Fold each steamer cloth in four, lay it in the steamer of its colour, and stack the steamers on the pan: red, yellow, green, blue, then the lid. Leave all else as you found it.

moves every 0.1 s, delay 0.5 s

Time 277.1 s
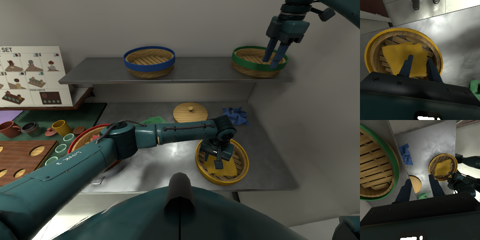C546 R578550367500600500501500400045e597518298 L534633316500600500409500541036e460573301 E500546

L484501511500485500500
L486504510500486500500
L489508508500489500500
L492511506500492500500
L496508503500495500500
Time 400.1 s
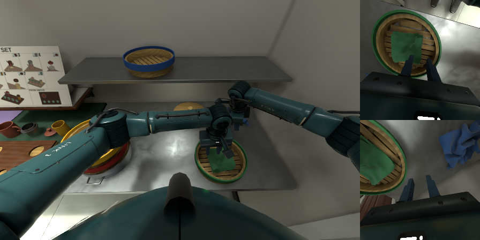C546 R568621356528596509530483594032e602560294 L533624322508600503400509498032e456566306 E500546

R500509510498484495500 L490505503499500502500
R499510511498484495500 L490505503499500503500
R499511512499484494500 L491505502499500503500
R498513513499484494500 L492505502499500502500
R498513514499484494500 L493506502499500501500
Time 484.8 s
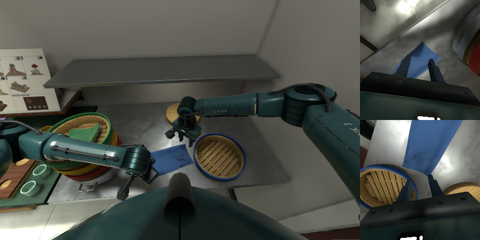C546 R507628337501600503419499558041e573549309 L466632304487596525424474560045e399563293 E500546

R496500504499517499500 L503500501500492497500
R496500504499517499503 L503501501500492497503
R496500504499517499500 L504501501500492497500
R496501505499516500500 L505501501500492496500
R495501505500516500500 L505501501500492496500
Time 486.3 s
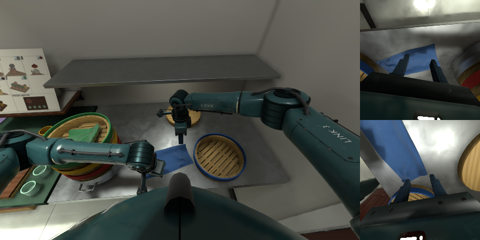C546 R500628344501600496498504600050e563553310 L472633305495598521402491519054e400570291 E500546

R492502499499516499500 L506501503499492497500e504501502
R491502499499517499505 L506502504499492498500
R491503498499517499500 L506503504499492499500
R490503497499517498506 L507503504500492500500
R488505496498516498500 L508503505500492500500
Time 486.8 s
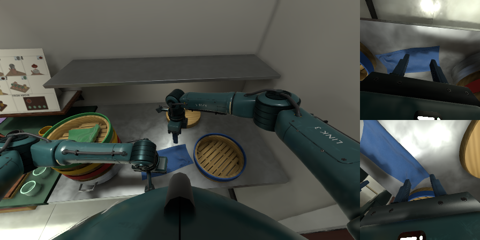C546 R496629345501600494528506596050e558554310 L475634306497598521400496505054e401572290 E500546

R488506496498516498500 L508503505499492499500
R488507496499516499500 L508504505499492499500
R488506496499516498503 L508504506499492499503
R488508496499516498500 L508505506499492500500
R487509495499517498500 L508506507499492500500
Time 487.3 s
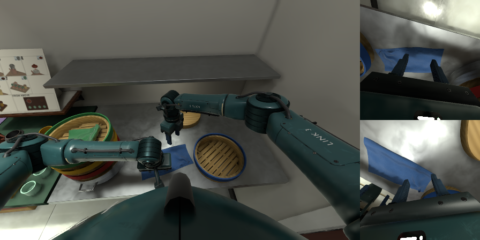C546 R491630344501600491556506583056e553556310 L478635308497598519400499490057e405574292 E500546

R488511495499517498500 L508507506500492499500
R489512495499516498500 L507509506500493499500
R490519494500516497500 L506514506
R491524494501515496500 L505519507500499500500
R493524495501512496500 L504519505
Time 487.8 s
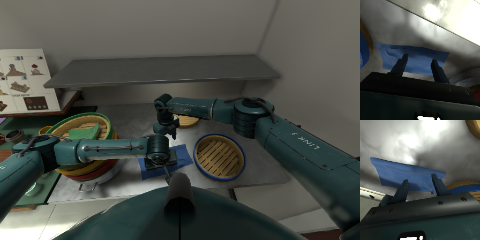C546 R485634341502599488578506563059e545558308 L482637311495598517403499476060e410577293 E500546

R495519496501509497500 L503515503
R498511497 L502509502
R499504499 Le501498502
R500500500500500500500
R500500500
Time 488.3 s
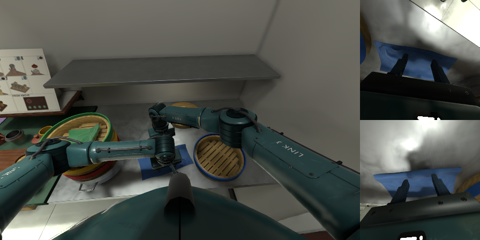C546 R480642339503599487592503540059e536563305 L485643314494599516405500468060e415581293 E500546

hold
hold
Le500495504
Le501485511
Le502476516
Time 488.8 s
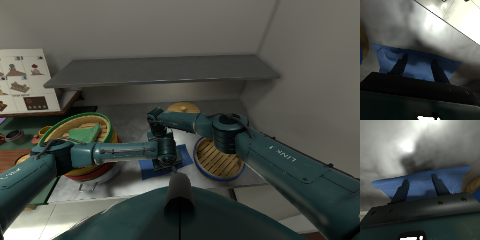C546 R478647338505599487595500533059e532566302 L486648315494599516405500468060e416581293 E500546

Le504473518
Le506472517
Le507473516
Le506480511
hold
hold
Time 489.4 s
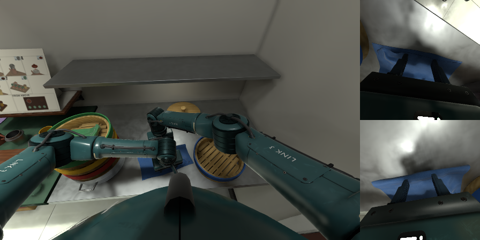C546 R479647338505599487595500533059e532566302 L486647315494598516405500468060e417576297 E500546

hold
R500502500 L500501500
R501504500 L500503501
R501506499 L500506501
R500507499 L499507501500499500500
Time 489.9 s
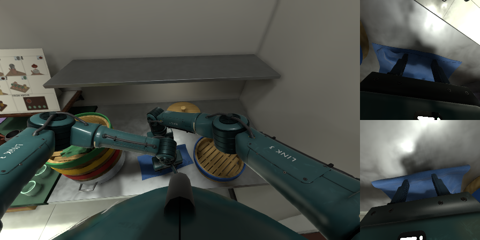C546 R479647338505599487595500533059e532566302 L486647315494599516405500468060e420565303 E500546

R500506499 L499506500
R500505499500501500500 L500504501
hold
L500501500
hold
hold
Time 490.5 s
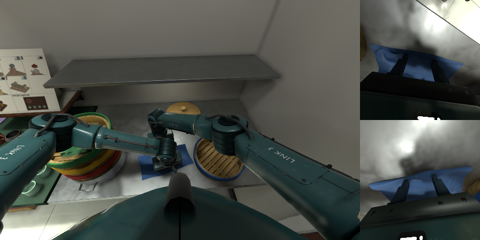C546 R479649337505599487595500533059e532567301 L486649316494599516405500468060e420566303 E500546

hold
R500502499 L500501501
L500502501
L500503501
R500503500 L500503500
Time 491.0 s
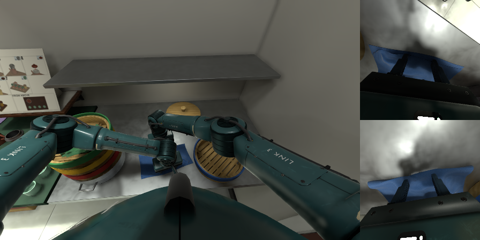C546 R479650337504599487595500532059e531568301 L486650316494599516405500467060e420567303 E500546

L500503500
R500503499499500500490 L500504500500500500490
R500503500499500500490 L500504500500500500490
R501503500500500499490 L500503500500500500490
L499503500500500500495
hold
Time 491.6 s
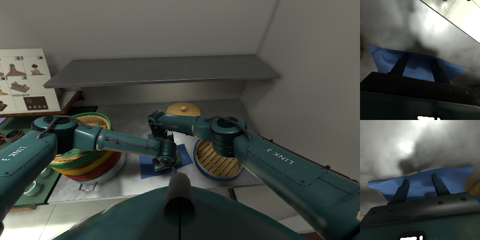C546 R479651337504599487595500532059e531568301 L486651316494598516405500467060e420568303 E500546

hold
R501503500499500500490 L499503500499500500490
L499503500499500500490
R501503500500499500496 L499503500500500500495
hold
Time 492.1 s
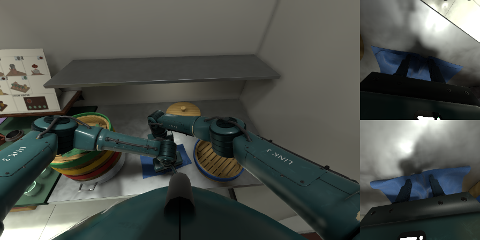C546 R479651337504599487595500532045e531568301 L486651316494598517405500467046e420568303 E500546

R501503500500500499500
hold
R501502499500500500490 L499504500499500500490
R501503499500500500490 L499504500499500500490
R501503500500500500495 L499503500500500500496
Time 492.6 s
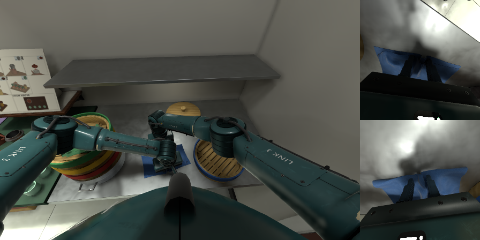C546 R479651337504599487595501532032e531568301 L486651316494598517405500468032e420568303 E500546

hold
R501503500499500499491 L499503499500500500491
R501503500499500499491 L499503499499500500491
R500503500500500500495 L500504499499500500494
R501503500500500500495 L500504500500500500494
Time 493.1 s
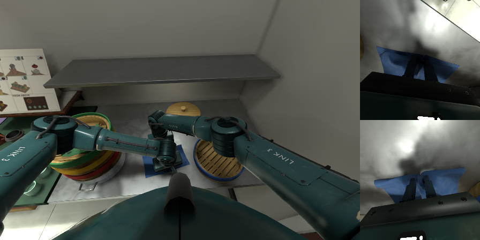C546 R479651337504599487595500532019e531568301 L486651316495599516405500468019e420568303 E500546

L500503499
hold
hold
R501503500500500500490
L499504499
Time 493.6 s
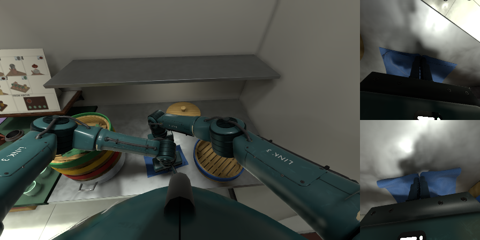C546 R479650337504599487595500532004e531568301 L486651317495598517405500468004e420568303 E500546

hold
hold
hold
hold
L500503499
hold
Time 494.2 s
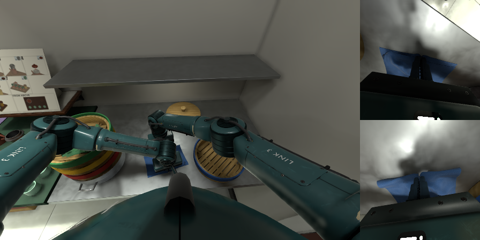C546 R479650337504599487595500532003e531568301 L486651317495598517405501468004e420568302 E500546

hold
L499504499
hold
hold
L500503499
hold
hold
L499504499
hold
hold
L500503499
hold
hold
L499504499
hold
hold
L500503499
hold
hold
L499504499
hold
hold
L500503499
hold
hold
L499504499
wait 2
L500503499
hold
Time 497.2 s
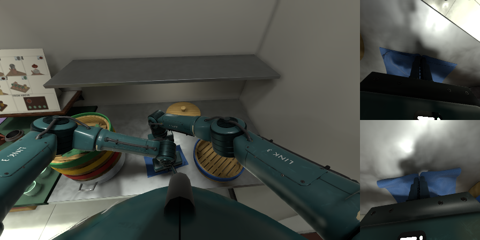C546 R479650337504599487595500532003e531568301 L486651317495598517405501468004e420568302 E500546

hold
L499504499
hold
hold
L500503499
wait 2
R501500500 L499500499
R501496500 L499495499
R500489501 L500489500499500500500
R500483501 L501483500
R500482501 L500482500
R500483500 L500483500499499501500
R500486500 L500486500
R500490500500500499500 L501489500500500500500
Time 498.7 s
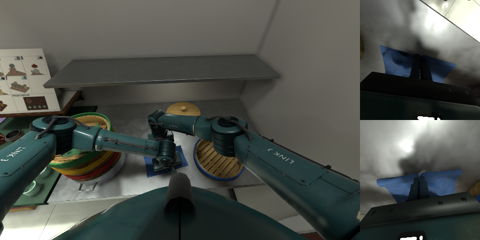C546 R479650337504599487595500532003e532568301 L486651316495598517405500468004e419568302 E500546

R499495500 L500494499
hold
R500500500
hold
hold
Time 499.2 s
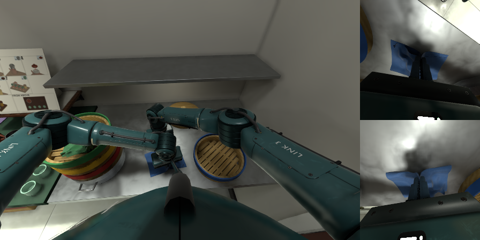C546 R479641337504599487595500532003e536563305 L486642316494599515406499467004e418564303 E500546

hold
R500495500500501500500 L500496500500501500500
R501490500500502500500 L500490499500503500500
R502484499500504501500 L500484498500504500500e498488503
R504480499500505501500 L501480498499505500500
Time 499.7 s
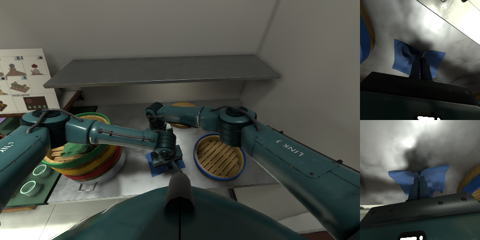C546 R479640337505599487595499532003e536562305 L486640316494599516405500467004e418563303 E500546

R505478499499506500500 L501479497499506500500
R506480499499506500500 L501479497499506500500
R507481498499506500500 L501481497499506500500
R509482498499506500500 L502482497499506500500
R511483498499507500500 L505483497499507500500
R513484498499507500500 L507484498499508500500
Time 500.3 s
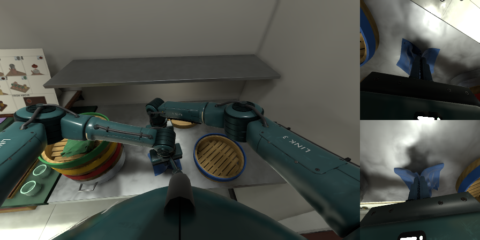C546 R479635337504599486596500528003e540559307 L486636316495599516404500471004e417559304 E500546

R512487499499507500500 L508487498499507500500
R510491499499505500500 L507491498499504500500
L504496499500502500500
hold
hold
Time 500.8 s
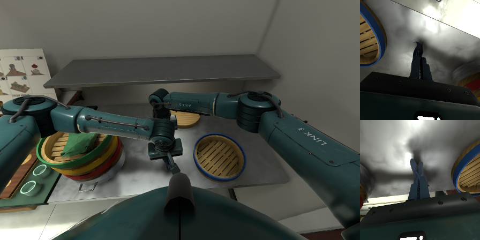C546 R484624335502599484599500517003e548554310 L487625314497599514401500484004e416554305 E500546

hold
hold
hold
hold
hold
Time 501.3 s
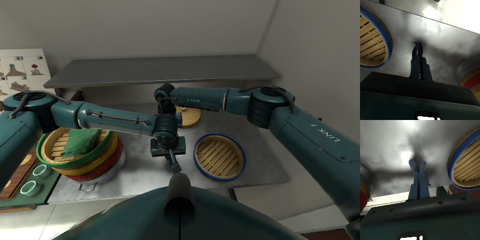C546 R488620335501599483600501510003e553552311 L490621314498599514400499491004e417552306 E500546

hold
hold
hold
hold
hold
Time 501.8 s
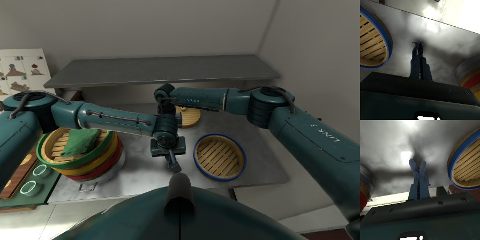C546 R488620335501599483600501510003e553552311 L490621314498599514400499491004e417552306 E500546

hold
hold
hold
hold
hold
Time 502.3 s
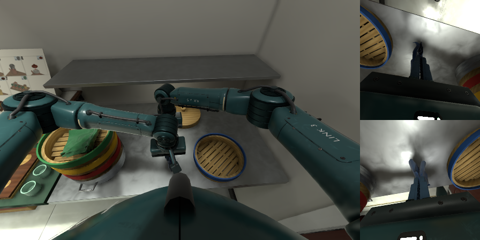C546 R488620335501599483600501510003e553552311 L490621314498599514400499491004e417552306 E500546

hold
hold
hold
R505500501 L504500500
R511500501500501499500 L510500500500500499500e508499503
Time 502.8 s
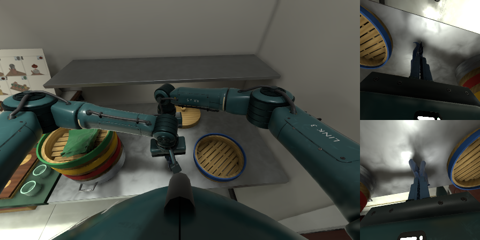C546 R488620335501599483600501510003e553552311 L490621314498599514400499491004e417552306 E500546

R517500501 L517500501e514499505
R521501501 L521500501500501499500
R524501502499501500500 L523500501500501499500
R523502502 L523501501500501498500
R523502501500501500500 L523501501
R523503501 L522501501500501498500
R523502502500501500500 L522501501
R523503502 L522502502
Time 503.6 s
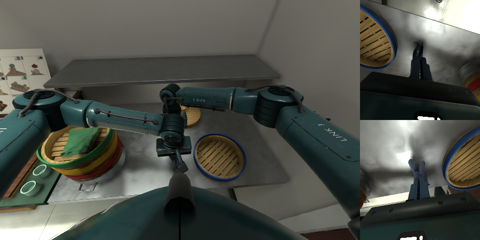C546 R494620335502599483600500509003e559551311 L496621314499599514400501491004e423552308 E500546

R522504501 L523503502500500498500
R522504501500501501500 L523504501e518502501
R522505502500501502500 L522505501500500498500e518501501
R522506502500500502500 L521505502500500498500
R522507502 L522506502500500498500
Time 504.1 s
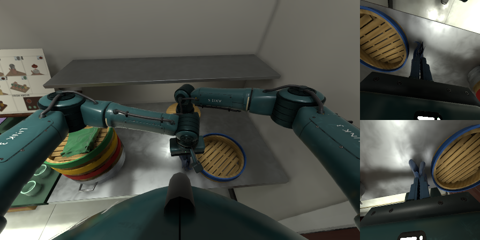C546 R506621336501599483600500508003e570551310 L508621315502599514400503492004e432554309 E500546

R522507501500500502500 L522507501501501498500
R521508501 L521508501501501498500
R521509501499500502500 L521509501500500498500
R521510502 L521510502500500498500
R521510502500500502500 L520510502500500498500
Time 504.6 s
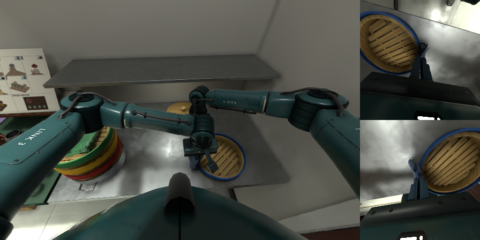C546 R517623337499598483600502507003e580552307 L518623315504599514400505492004e443556310 E500546

R520511501 L519511501500500498500
R520511501500501502500 L519511501500500498500
R519512501 L519512501501500498500
R519513501500500502500 L519513501501500498500
R519514501 L519513502500500498500
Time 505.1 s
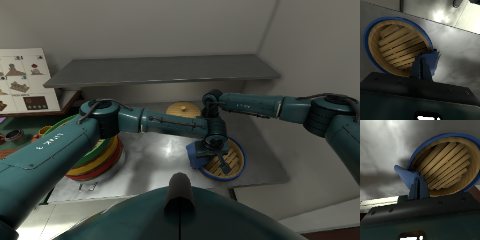C546 R529628338496598482600505507003e589554304 L530628316508599514401509493004e452560308 E500546

R519512502500500502500 L519513502500500498500e517504493
R519512502 L519512501500500498500
R519512501500500502500 L519512501
R520512501500500502500 L519512501500500499500
R519511501500500502500 L519510501
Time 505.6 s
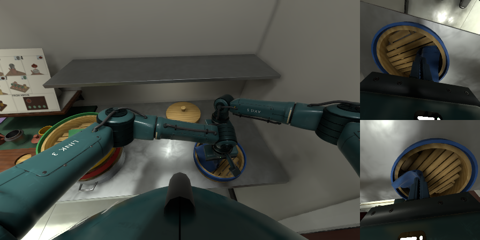C546 R538633338493598482599508507003e595556300 L539633317511598515401512493004e461564305 E500546

R516509501 L516509501501500499500
R511506501500500501500 L511506501501500499500
R506503500 L505503501500500499500
L502501500
hold
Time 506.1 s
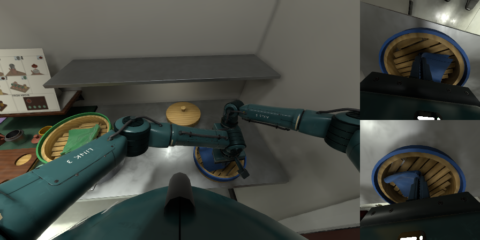C546 R549641339490598482599512507003e600559296 L550641318513598514401514493004e471567300 E500546

hold
hold
R500500500500501500510 L501500500500500500504
R500499500500501500516 L501499500500500500515
R501498500 L502498500
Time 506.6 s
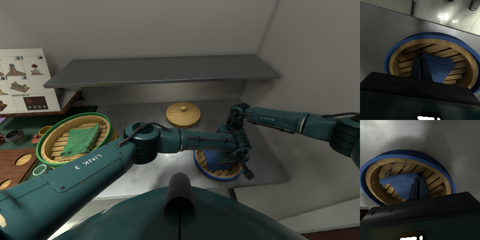C546 R554643340488598482599513508003e602560294 L555644318514598514402516493004e476569297 E500546

R502498501500500500508 L502498501500500500511
R502498501 L502498500
R502499500
L501499500
hold
R500500500
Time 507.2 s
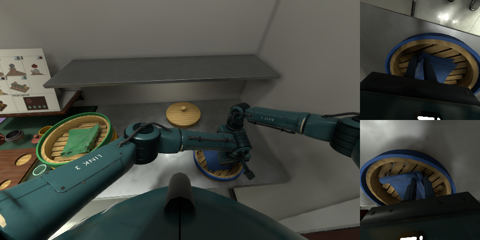C546 R554643340488598482599513507019e602560294 L556643318514598514402516493019e477569297 E500546

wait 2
R502496500 L502497500501500497500
R504492501500499501500 L504493501501500494500
R505487502 L505487501501500491500
R505484502 L506483500501500490500
R504481502 L505481500501500490500
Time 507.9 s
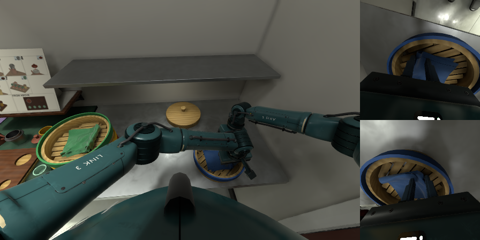C546 R555643340488598482599513507026e603559294 L556643318514598514402516493026e477569297 E500546

R502480502 L503480501500500492500e486493509
R500480504 L501480500499500497500
R500480505499500499500 L500481500499501501500
R500481507500500498500 L499481499498501503500
R499482509500500498500 L497482500498501504500
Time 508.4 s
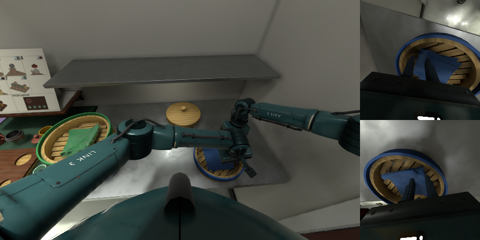C546 R557637340487598482599514508026e605557293 L559637318527595516404528493026e472568300 E500546

R498485508500500498500 L497485499498500503500
R498489507 L498490499499500502500
L499495500
hold
R500500500
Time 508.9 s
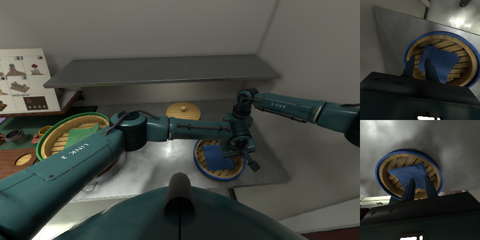C546 R557627343489598482599512508026e606553293 L559627318529595514405531493026e469564303 E500546

hold
R500500501501500500503 L499500500500500501500
R499501506503500499500 L492500501499500502500
R498502512506501498506 L484499503498500503503
R495504520510501498500 L473499505497501505500
R493505525513501498504e494497505 L466500506497501507503e481493508
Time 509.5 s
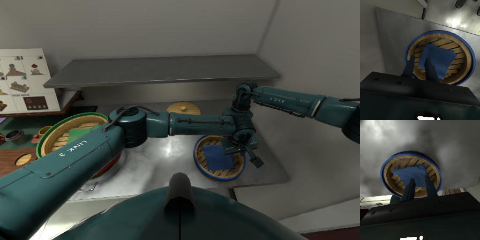C546 R557623345490598481599511508026e604551295 L558623318527595513404528493026e469561304 E500546

R493506527515500498500 L463500506497501508500
R493506527515500498504 L463501507496500508500
R493507526515499499500 L463503507496500508500
R492507526515498500503 L463505508496500508503
R492508525515497500500 L463509509496501508500
